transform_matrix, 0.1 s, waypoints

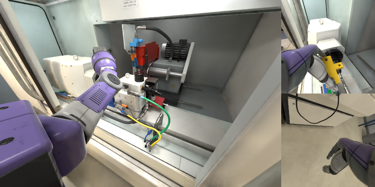R 60 -372 640, -48 4 -88, 68 -62 -40, 13, tips 14 27 125, 15 67 125, 6 43 74, -10 40 66. L 490 728 1208, 46 11 -88, 19 -98 -2, 62, tips 15 7 125, 15 -95 126, 6 -45 63, -10 -43 56. Base. Head 37 31. Camera 77 54 1456, 68 52 -52, 60 -80 0
right matrix: 0.562 0.676 -0.477 0.060 0.782 -0.623 0.040 -0.372 -0.270 -0.395 -0.878 0.640; gripper: 0.013; thumb: 0.014 0.027 0.125; index: 0.015 0.067 0.125; middle: 0.006 0.043 0.074; ring: -0.010 0.040 0.066
left matrix: 0.868 0.190 0.459 0.490 0.158 -0.982 0.108 0.728 0.471 -0.021 -0.882 1.208; gripper: 0.062; thumb: 0.015 0.007 0.125; index: 0.015 -0.095 0.126; middle: 0.006 -0.045 0.063; ring: -0.010 -0.043 0.056
base: 0.000 0.000 0.000
head: 0.649 0.549

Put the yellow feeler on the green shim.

right matrix: 0.562 0.676 -0.477 0.060 0.782 -0.623 0.040 -0.371 -0.270 -0.395 -0.878 0.640; thumb: 0.015 0.028 0.124; index: 0.015 0.066 0.125
left matrix: 0.852 0.190 0.487 0.488 0.188 -0.981 0.053 0.727 0.488 0.046 -0.872 1.200; gripper: 0.046; thumb: 0.015 -0.012 0.128; index: 0.015 -0.080 0.128; ring: -0.010 -0.042 0.056
head: 0.640 0.550
